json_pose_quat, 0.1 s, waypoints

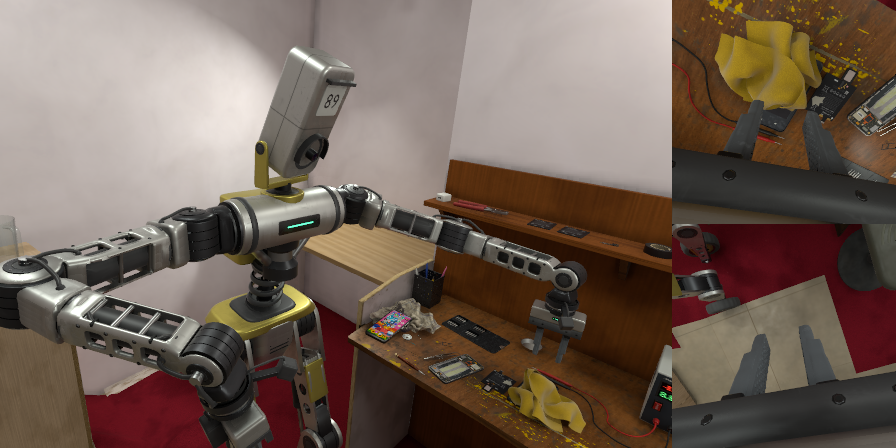R 394 -299 969, 2 26 -97, 100 -7 0, 30. L 560 430 913, 0 0 -100, -97 -23 0, 40. Base. Camera 789 -536 1492, -68 66 -32, 68 74 6
{"right": {"position": [0.394, -0.299, 0.969], "rotation": [0.089, -0.727, -0.674, -0.095], "gripper": 0.030}, "left": {"position": [0.560, 0.430, 0.913], "rotation": [0.000, 0.784, -0.621, -0.001], "gripper": 0.040}, "base": [0.000, 0.000, 0.000]}

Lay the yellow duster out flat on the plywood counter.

{"right": {"position": [0.395, -0.298, 0.969]}, "left": {"position": [0.559, 0.447, 0.900], "rotation": [-0.001, 0.782, -0.623, 0.003]}, "base": [0.000, 0.000, 0.001]}
